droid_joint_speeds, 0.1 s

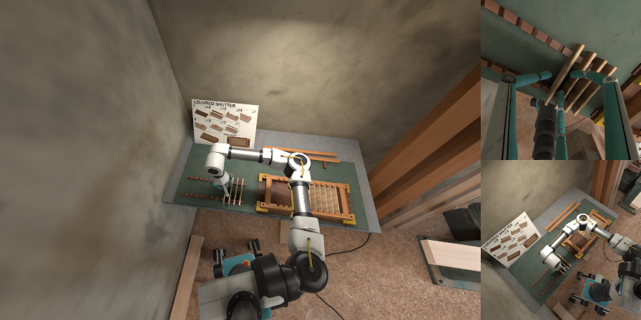R joints 89 24 -86 96 -95 97 2, 483 -10 59, -3 -8 -100, -35 -93 9, 46, tips 0 -29 199, 26 15 199, -26 15 200. Torso joints 289. Base. Camera 120 -20 998, 49 -11 -86, -21 -98 0

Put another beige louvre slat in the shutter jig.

[-0.01, 0.01, 0.00, 0.01, -0.01, -0.01, 0.00, 0.74, 0.000, 0.000, 0.000, 0.000, 0.000, 0.000, 0.000, 0.000, 0.000, 0.000, 0.000, 0.000, 0.00]
